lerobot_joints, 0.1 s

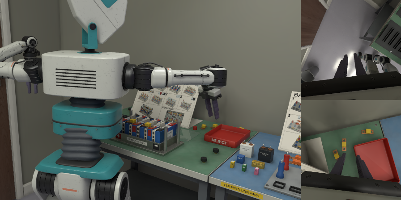R joints 89 68 -94 84 -106 76 -117, 534 -520 911, 22 -22 -95, -70 -71 0, 40. L joints 123 95 -100 122 -80 110 47, 300 431 1027, 0 0 -100, 30 -95 0, 22. Torso joints 359. Base. Camera -1157 -537 1399, 95 21 -24, 22 -97 3
{"right_j1.pos": 89.2, "right_j2.pos": 68.4, "right_j3.pos": -93.9, "right_j4.pos": 83.7, "right_j5.pos": -106.2, "right_j6.pos": 76.5, "right_j7.pos": -117.3, "right_grip.pos": 31, "left_j1.pos": 123.2, "left_j2.pos": 94.9, "left_j3.pos": -100.4, "left_j4.pos": 122.3, "left_j5.pos": -79.8, "left_j6.pos": 110.5, "left_j7.pos": 46.8, "left_grip.pos": 17, "t1.pos": 359.4, "forward.pos": 0.0, "left.pos": 0.0, "turn_left.pos": 0.0}

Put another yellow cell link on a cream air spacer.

{"right_j1.pos": 87.2, "right_j2.pos": 68.0, "right_j3.pos": -93.3, "right_j4.pos": 74.4, "right_j5.pos": -105.6, "right_j6.pos": 70.8, "right_j7.pos": -127.2, "right_grip.pos": 31, "left_j1.pos": 123.2, "left_j2.pos": 94.8, "left_j3.pos": -100.4, "left_j4.pos": 122.2, "left_j5.pos": -79.8, "left_j6.pos": 110.5, "left_j7.pos": 46.8, "left_grip.pos": 17, "t1.pos": 359.5, "forward.pos": -0.1, "left.pos": 0.0, "turn_left.pos": 0.0}
